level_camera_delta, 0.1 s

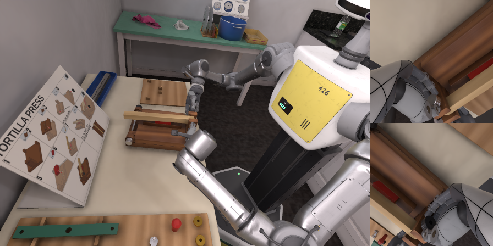R 117 557 681, 1 8 -100, -11 99 8, 22, tips 15 31 134, 26 69 135, 7 69 134, -11 47 60. L 116 557 573, 5 8 99, -3 -100 9, 16, tips 16 -35 134, 25 -67 135, 7 -67 135, -12 -47 60. Base. Camera 663, 10 68 73, 99 -15 0

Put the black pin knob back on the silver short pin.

R498501500499498438485t500520494i498490497m500493498r500500500 L500500500500500553485t497475491i499509497m500511495r500500500 B500500500
